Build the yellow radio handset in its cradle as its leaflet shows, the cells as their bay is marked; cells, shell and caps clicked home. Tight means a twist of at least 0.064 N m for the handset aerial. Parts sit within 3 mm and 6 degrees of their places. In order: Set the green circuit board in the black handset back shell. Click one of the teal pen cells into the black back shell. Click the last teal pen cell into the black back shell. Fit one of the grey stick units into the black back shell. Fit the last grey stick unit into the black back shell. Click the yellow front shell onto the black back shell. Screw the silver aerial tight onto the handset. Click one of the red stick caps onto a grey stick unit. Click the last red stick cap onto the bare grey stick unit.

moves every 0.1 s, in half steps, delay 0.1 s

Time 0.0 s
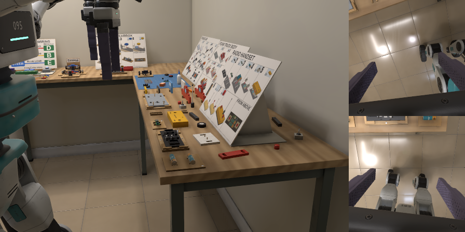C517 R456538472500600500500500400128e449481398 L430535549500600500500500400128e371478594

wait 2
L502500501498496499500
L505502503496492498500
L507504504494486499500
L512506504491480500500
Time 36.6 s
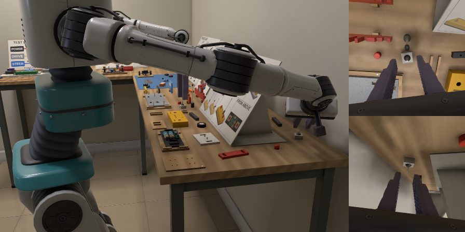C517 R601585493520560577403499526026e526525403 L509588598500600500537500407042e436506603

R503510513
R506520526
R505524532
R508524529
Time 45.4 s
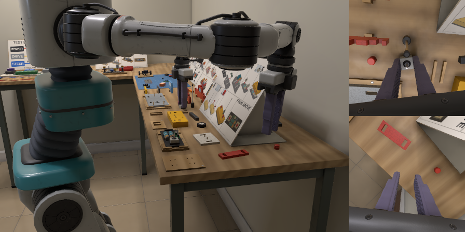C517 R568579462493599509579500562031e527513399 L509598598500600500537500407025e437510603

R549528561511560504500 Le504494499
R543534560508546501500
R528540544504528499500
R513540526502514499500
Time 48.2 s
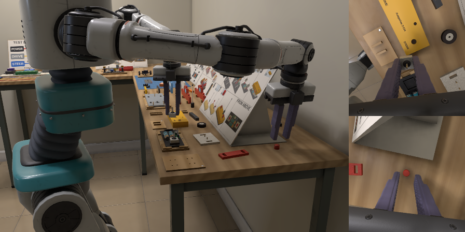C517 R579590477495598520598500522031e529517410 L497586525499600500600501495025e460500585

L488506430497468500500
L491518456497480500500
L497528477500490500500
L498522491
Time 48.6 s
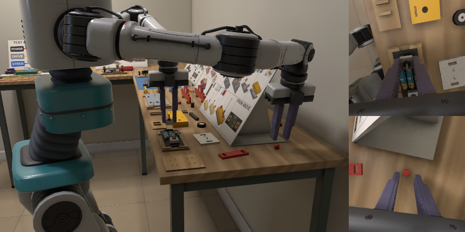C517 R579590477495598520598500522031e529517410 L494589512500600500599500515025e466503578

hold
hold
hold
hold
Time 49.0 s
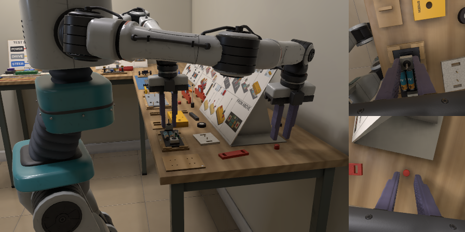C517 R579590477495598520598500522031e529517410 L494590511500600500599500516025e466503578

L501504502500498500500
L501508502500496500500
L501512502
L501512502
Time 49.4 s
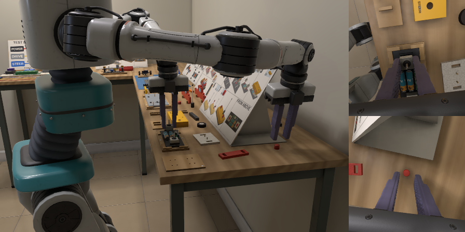C517 R579590477495598520598500522031e529517410 L494592511500600500598500517025e466504578

L500512500
L500510500500500500510
L500506500500498500508
hold
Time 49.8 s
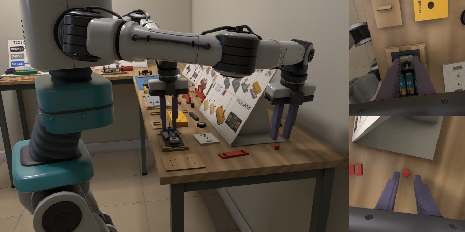C517 R579590477495598520598500522031e529517410 L494594511500600500598500518034e466505577

hold
hold
hold
L500478500
L500458500
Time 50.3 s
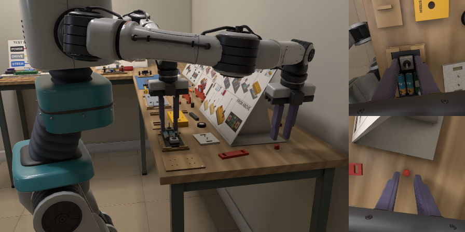C517 R579590477495598520598500522031e529517410 L494592511500600500598500518033e466504578

R500500500 L498448501
L501450504500502500540
L505470519500502500540
L509490537500500500540
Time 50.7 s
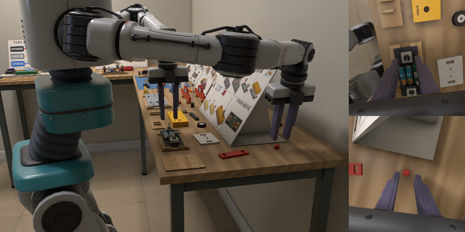C517 R579590477495598520598500522031e529517410 L495583513500600500598500517033e464499580

L513506558500500500540
L517516576500502500540
L518522590500502500528
L522522598
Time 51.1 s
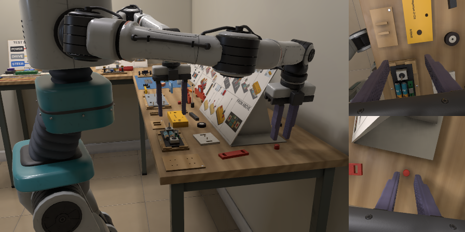C517 R579590477495598520598500522031e529518410 L499586532500600499599500517082e456501589

L522520595500502500500
L520518586
L515514567e475502520
L510510548
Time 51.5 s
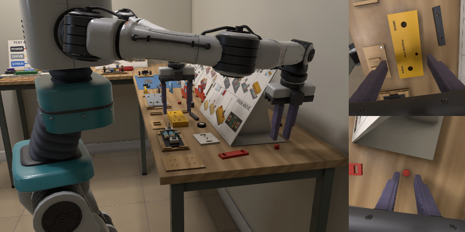C517 R579590477495598520598500522031e529517410 L503589548500600499599500516082e448504596

L506506526
hold
hold
hold
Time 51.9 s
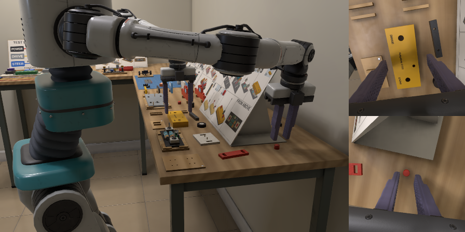C517 R579590477495598520598500522031e529517410 L503590551500600499599500516082e447504597

hold
L499516498
L499534498
L499536498501500502500
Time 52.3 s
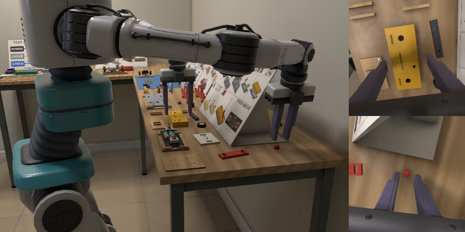C517 R579590477495598520598500522031e529517410 L503595551500600500599500516082e447506597

L500526500
L500516500
hold
hold
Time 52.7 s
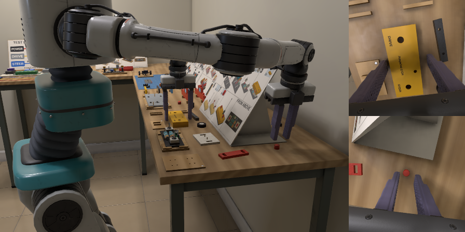C517 R579590477495598520598500522031e529517410 L503598551499600500599501516082e448507596

L500498500499500498470
hold
hold
hold
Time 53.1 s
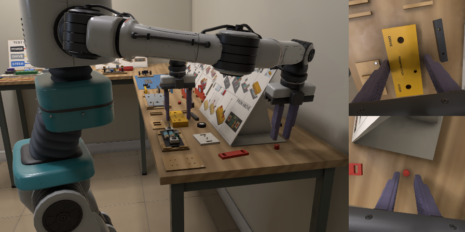C517 R579590477495598520598500522031e529517410 L503597551500600500599500516058e447507596

hold
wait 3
L500482500
L502462499
L500446497501500502500
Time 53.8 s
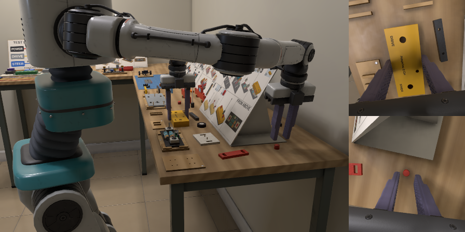C517 R579590477495598520598500522031e529517410 L503595551500600500599500516058e447505597

L499444493
L502456480
L505474461
L507488438
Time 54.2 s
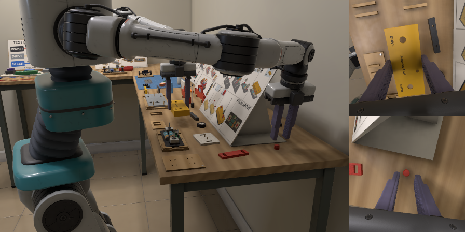C517 R579590477495598520598500522031e529517410 L504584546499600500599501516058e449501595

L509494421
L510496410e553492451
L510496403
L511496402
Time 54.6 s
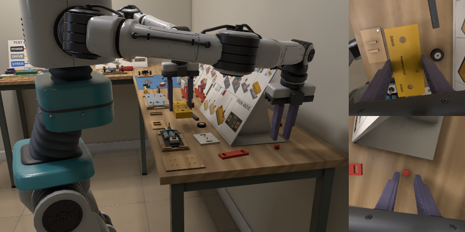C517 R579590477495598520598500522031e529517410 L505583530499600501599501516058e461500584

L511496402
L510496410499500498500
L508496420
L506496437
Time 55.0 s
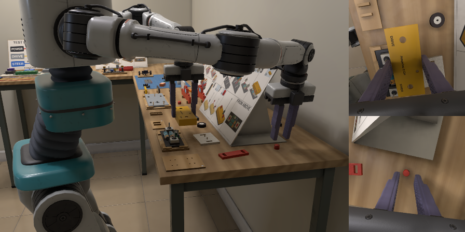C517 R579590477495598520598500522031e529517410 L508582509499600501599501516058e470500570

L505498455
L503500478
hold
hold
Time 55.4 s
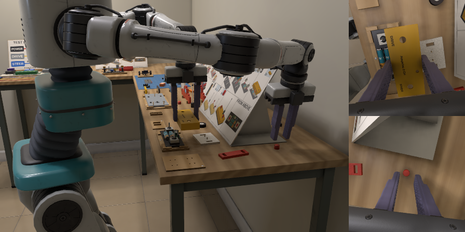C517 R579590477495598520598500522031e529517410 L508582500500600500599500516058e473501565

hold
L480502498
L459504494
L451504493
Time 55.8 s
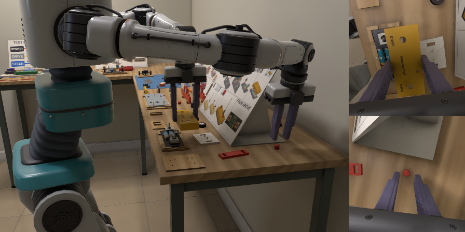C517 R579590477495598520598500522031e529517410 L504582500500600500599500516058e472500566

L451508493
L466518496
L483528498
L494530499
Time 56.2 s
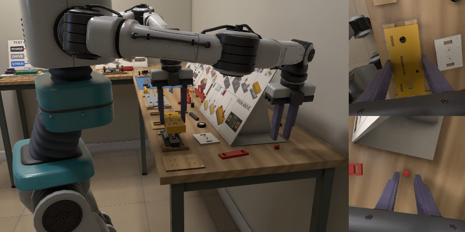C517 R579590477495598520598500522031e529517410 L497585499500600500599500516058e472502568

L499526498
L500522500
L500520500
L500518500
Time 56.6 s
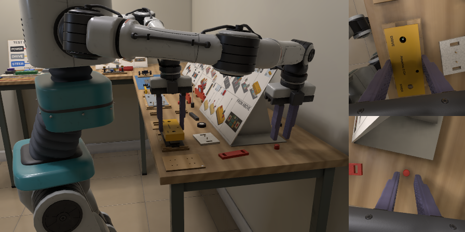C517 R579590477495598520598500522031e529517410 L496591499500600500599500516058e472505567

L500518500
hold
hold
L500502500
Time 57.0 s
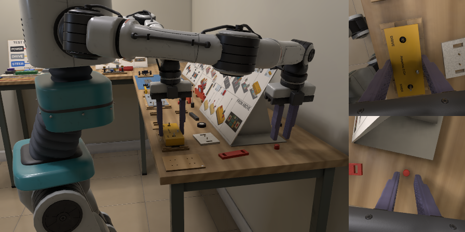C517 R579590477495598520598500522031e529517410 L496594499500600500599500516058e472506567

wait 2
L500506500
L500510500
L500514500
L500518500
L500522500
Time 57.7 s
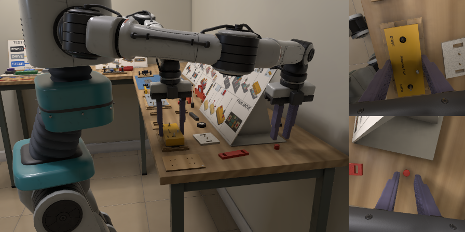C517 R579589477495598520598500522031e529517410 L496594499500600500599500516058e472506567

L500524500
L500514500
L500504500500500500510
L500502500
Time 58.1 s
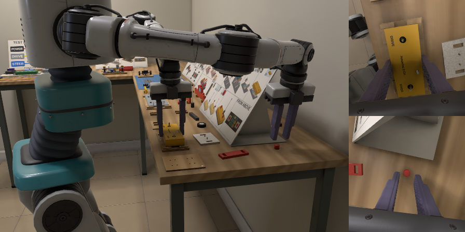C517 R579590477495598520598500522031e529517410 L496594499500600500599500516058e472506567

hold
hold
hold
hold
L500478500e500480497
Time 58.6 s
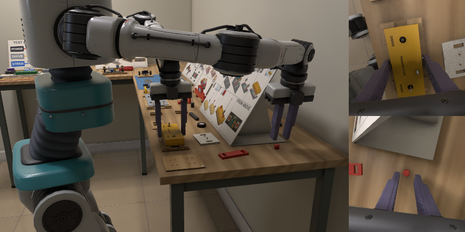C517 R579590477495598520598500522031e529517410 L496594499500600500599500516068e472507567

L500456500
L501446502
L501448507500500500464
L505460522500496500500
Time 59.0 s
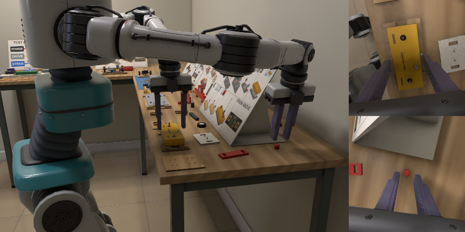C517 R579590477495598520598500522031e529517410 L497585499500600500599500516068e471500568

L508476539501494502500
L514484563501490502500
L520486583500488500500
L522486595500486500500
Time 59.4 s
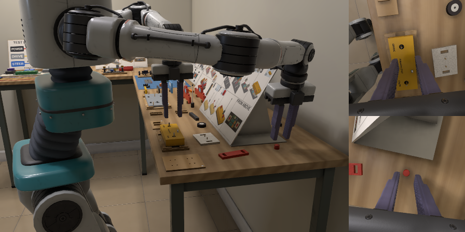C517 R579590477495598520598500522031e529517410 L499579510500600500598500521032e465498578

L523486599500486500500
L524484601500486500500
L525484603501484502500
L525484603503484500500
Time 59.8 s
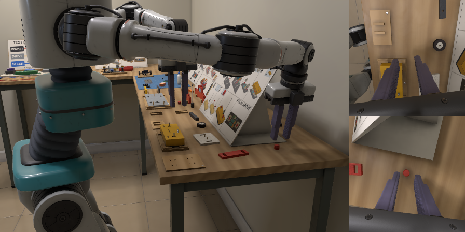C517 R579590477495598520598500522031e529517410 L504576532500600499595500532032e455497590

L524486601502486499500
L524484601500486500500e467494526
L522484602501484502500e471492521
L524484601502484499500e475496517
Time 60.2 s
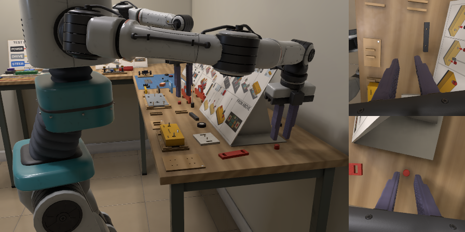C517 R579589477495598520598500522031e529517410 L510572558499600500590501544032e447496596

L525484603502484499500e480500513
L525484603502486499500e486498508
L524484601502486499500
L524484598502484499500
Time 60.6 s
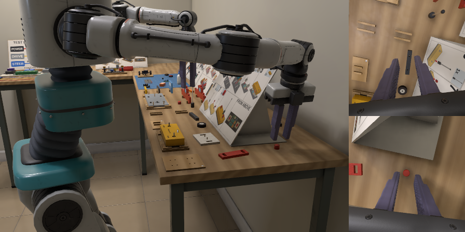C517 R579590477495598520598500522031e529517410 L515569577500600500585500553032e443496598

L522486595503486500500
L519492582501488502500
L517500563502490499500
L511514540
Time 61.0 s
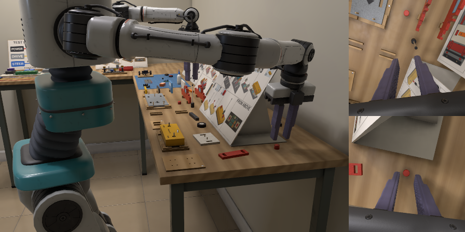C517 R579590477495598520598500522031e529517410 L520566598500600499578501562032e445497597

L506526521502498499500
L502520509
hold
hold
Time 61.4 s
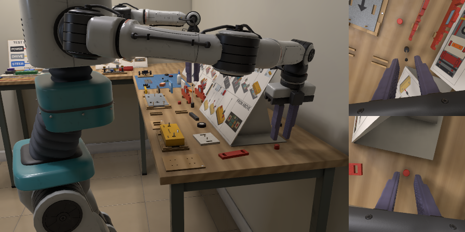C517 R579590477495598520598500522031e529517410 L521570601500600500578500563032e446499597

hold
hold
L499518498
L499536498
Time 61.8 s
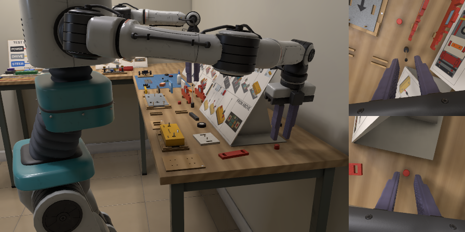C517 R579590477495598520598500522031e529517410 L521573601500600500578500563032e446500597

L500556500
L500568500
L500574500
L500572500
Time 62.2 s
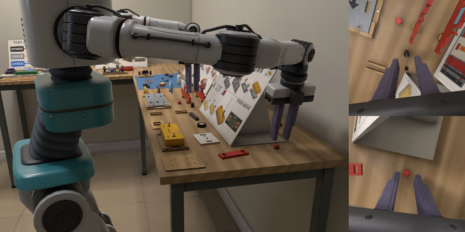C517 R579590477495598520598500522031e529517410 L521585601500600500578500563032e447506597

L500562500
L500548500
L500534500
L500524500
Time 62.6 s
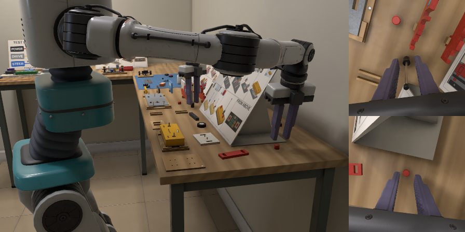C517 R579590477495598520598500522031e529517410 L521597601500600500578500563032e448512596

L500512500
hold
hold
L500500500500500500476
hold
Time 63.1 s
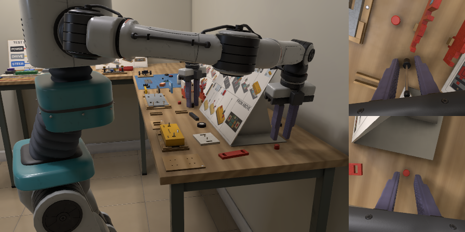C517 R579590477495598520598500522031e529517410 L521598601500600500578500563032e448513596

hold
hold
hold
hold
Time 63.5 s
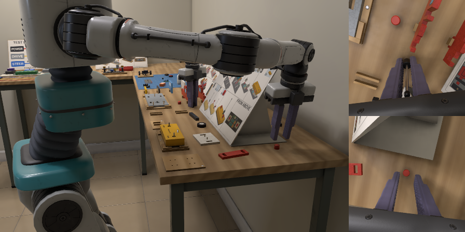C517 R579590477495598520598500522031e529517410 L521598601500600500578500563015e448513596

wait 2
L500480500
L500460500
L499452496500496500500
L498458488500492503500
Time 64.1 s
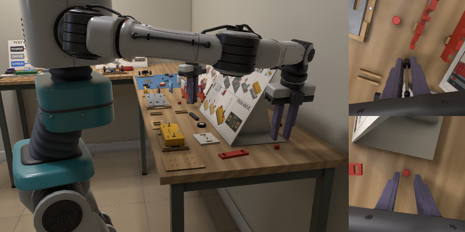C517 R579590477495598520598500522031e529517410 L520590600500600500576500564015e447509597

L495474468500482503500e497476502
L492488448500470500500
L486494427500458500500
L483494411500450500500
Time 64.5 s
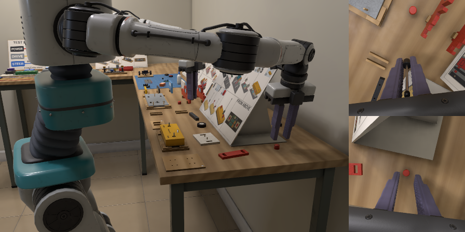C517 R579590477495598520598500521031e529516411 L519588590500600500561500579015e446505598

L483492401500444500500
L482492397498442501500
L482492397498442501500
L483492398498440501500e522486483
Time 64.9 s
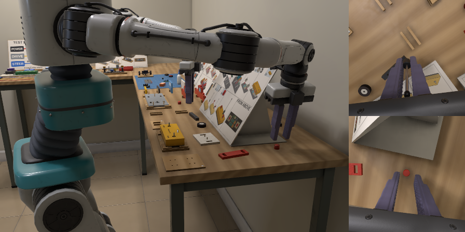C517 R579590477495598520598500522031e529516411 L515586567500600501523499597015e448503596

L483492398498440501500e528484478
L482492397500440500500e529484475
L482492397500442500500
L482492400500442500500
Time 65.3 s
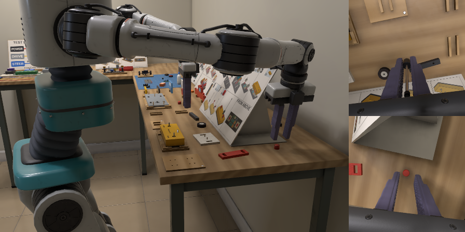C517 R579590477495598520598500522031e529517410 L510584542500600501472499596015e454499590

L483490398497440500500
L482492397497440500500
L482492397500440500500
L483492398500442500500
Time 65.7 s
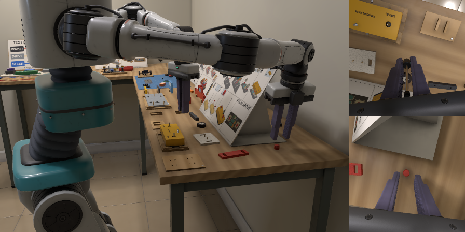C517 R579590477495598520598500522031e529517410 L506582519500600501433499574015e463497580

L483492401500442500500
L483494404500444500500
L487498419498452501500
L490504436497462500500
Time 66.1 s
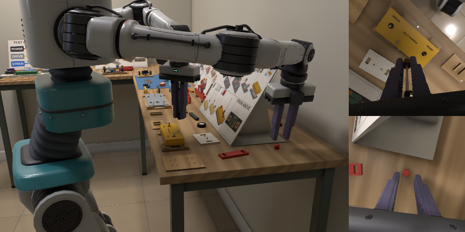C517 R579590477495598520598500522031e529517410 L503581501499600501411499546015e471496567

L493518459499476498500
L495528481500488500500
L497520492
hold
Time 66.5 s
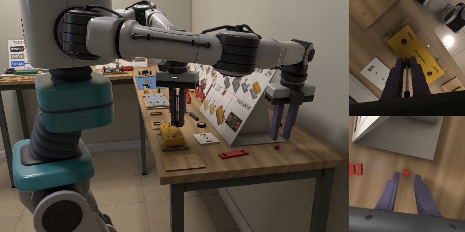C517 R579590477495598520598500522031e529517410 L502585496499600500406499535015e474498562

hold
hold
L500504500
L500510500
L500512500
